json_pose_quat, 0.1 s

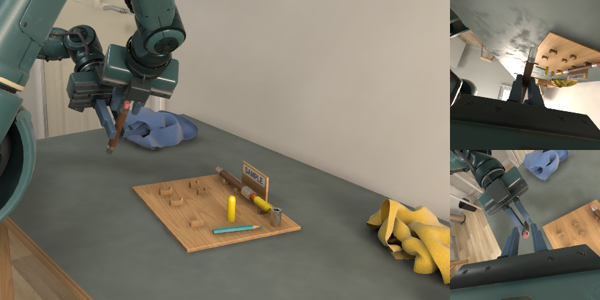R 378 133 954, 2 70 -72, 93 -28 -25, 25. L 374 165 901, -1 -82 -57, 100 2 -4, 13. Base. Camera 3 -805 1226, 49 81 -33, 86 -51 3
{"right": {"position": [0.378, 0.133, 0.954], "rotation": [0.307, -0.770, -0.514, -0.219], "gripper": 0.025}, "left": {"position": [0.374, 0.165, 0.901], "rotation": [0.319, 0.614, 0.639, -0.336], "gripper": 0.013}, "base": [0.000, 0.000, 0.000]}

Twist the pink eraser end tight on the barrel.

{"right": {"position": [0.378, 0.124, 0.962], "rotation": [0.303, -0.765, -0.524, -0.222]}, "left": {"gripper": 0.000}}
